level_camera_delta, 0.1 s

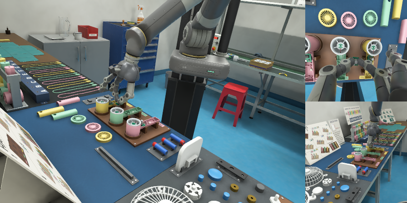R -97 410 877, -21 98 -2, -70 -14 70, 4, tips 0 -15 175, 30 94 176, 0 12 178, -30 97 176. Base. Camera 502, 5 42 91, 99 -12 0

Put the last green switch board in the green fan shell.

R513501485496499508496t500513495i500500500m500479490r500500500 B500500500
